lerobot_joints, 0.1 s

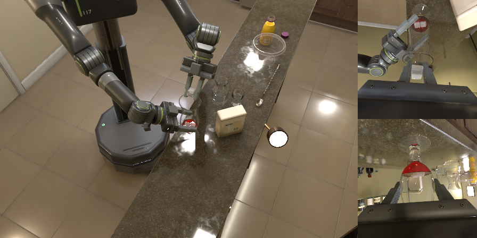R joints 60 -15 28 59 -59 -78, 663 202 1094, 13 87 -47, -99 14 -1, 73. L joints 45 23 95 47 -101 -18, 654 206 1231, 45 -42 -79, 69 73 0, 24. Torso joints 905. Camera 1311 -35 2038, -57 17 -80, 31 95 -2
{"right_j1.pos": 59.8, "right_j2.pos": -14.6, "right_j3.pos": 28.4, "right_j4.pos": 58.9, "right_j5.pos": -58.5, "right_j6.pos": -78.3, "right_grip.pos": 66, "left_j1.pos": 44.6, "left_j2.pos": 23.3, "left_j3.pos": 94.7, "left_j4.pos": 47.2, "left_j5.pos": -101.3, "left_j6.pos": -18.0, "left_grip.pos": 22, "t1.pos": 905.0}

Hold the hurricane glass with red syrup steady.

{"right_j1.pos": 59.8, "right_j2.pos": -14.6, "right_j3.pos": 28.5, "right_j4.pos": 58.8, "right_j5.pos": -58.6, "right_j6.pos": -78.2, "right_grip.pos": 64, "left_j1.pos": 44.1, "left_j2.pos": 22.0, "left_j3.pos": 93.7, "left_j4.pos": 45.7, "left_j5.pos": -100.1, "left_j6.pos": -19.1, "left_grip.pos": 20, "t1.pos": 905.0}
